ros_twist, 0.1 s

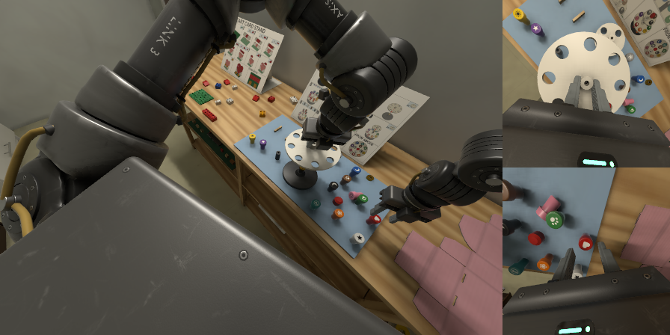R 469 -216 86, 0 0 -100, 13 -99 0, 44. L 515 62 200, 35 14 -93, 38 -92 0, 21. Camera 110 38 596, 47 30 -83, 54 -84 0

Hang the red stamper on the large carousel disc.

right_twist: {linear: {x: 0.000, y: 0.000, z: 0.000}, angular: {x: 0.00, y: 0.00, z: 0.00}}
right_gripper: {position: 0.044}
left_twist: {linear: {x: 0.004, y: 0.000, z: -0.009}, angular: {x: 0.00, y: 0.00, z: 0.00}}
left_gripper: {position: 0.013}
